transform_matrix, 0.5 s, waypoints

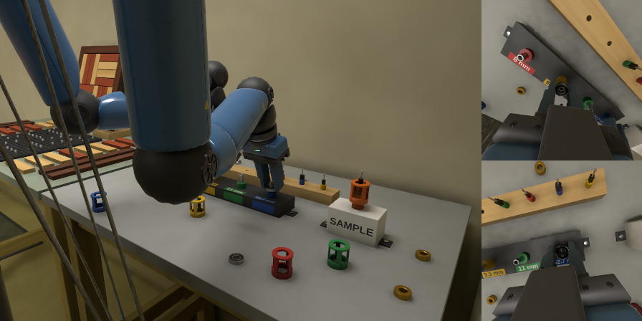R 464 -115 915, 34 -1 -94, -2 -100 0, 27. L 462 65 929, 0 0 -100, 51 -86 0, 26. Base. Camera -171 -516 1203, 75 59 -30, 61 -79 0
right matrix: 0.939 -0.020 0.342 0.464 -0.019 -1.000 -0.007 -0.115 0.342 0.000 -0.940 0.915; gripper: 0.027
left matrix: 0.859 0.512 -0.003 0.462 0.512 -0.859 0.000 0.065 -0.002 -0.001 -1.000 0.929; gripper: 0.026
base: 0.000 0.000 0.000

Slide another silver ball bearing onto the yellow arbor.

right matrix: 0.939 -0.005 0.343 0.464 -0.004 -1.000 -0.001 -0.115 0.343 0.000 -0.939 0.911; gripper: 0.046
left matrix: 0.929 0.369 -0.003 0.462 0.369 -0.929 0.000 0.065 -0.003 -0.001 -1.000 0.925; gripper: 0.000
